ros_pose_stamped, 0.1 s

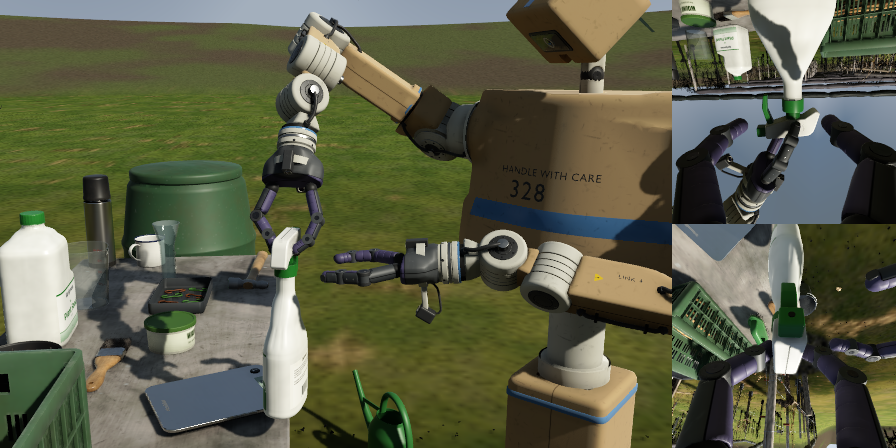R 499 -252 1185, 44 25 -86, -49 87 0, 17, tips 0 -15 145, 0 18 146. L 449 -191 1152, 50 -86 -9, 87 50 0, 76, tips 0 47 147, 0 -45 147. Camera 1177 439 1434, -74 -64 -22, -66 75 -1
right_pose: {position: {x: 0.4985, y: -0.2520, z: 1.1848}, orientation: {x: -0.246, y: 0.934, z: 0.066, w: 0.252}}
right_gripper: {position: 0.0166}
right_thumb: {thumb_x: 0.0000, thumb_y: -0.0148, thumb_z: 0.1451}
right_index: {index_x: 0.0000, index_y: 0.0184, index_z: 0.1458}
left_pose: {position: {x: 0.4494, y: -0.1911, z: 1.1517}, orientation: {x: 0.367, y: 0.640, z: -0.338, w: 0.584}}
left_gripper: {position: 0.0757}
left_thumb: {thumb_x: 0.0000, thumb_y: 0.0468, thumb_z: 0.1465}
left_index: {index_x: 0.0000, index_y: -0.0455, index_z: 0.1468}

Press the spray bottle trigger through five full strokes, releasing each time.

right_pose: {position: {x: 0.4978, y: -0.2518, z: 1.1872}, orientation: {x: -0.247, y: 0.933, z: 0.066, w: 0.252}}
right_gripper: {position: 0.0020}
right_thumb: {thumb_x: 0.0000, thumb_y: 0.0193, thumb_z: 0.1240}
right_index: {index_x: 0.0000, index_y: -0.0295, index_z: 0.1108}
left_pose: {position: {x: 0.4550, y: -0.2011, z: 1.1512}, orientation: {x: 0.370, y: 0.639, z: -0.341, w: 0.582}}
left_gripper: {position: 0.0752}
left_thumb: {thumb_x: 0.0000, thumb_y: 0.0470, thumb_z: 0.1465}
left_index: {index_x: 0.0000, index_y: -0.0445, index_z: 0.1468}
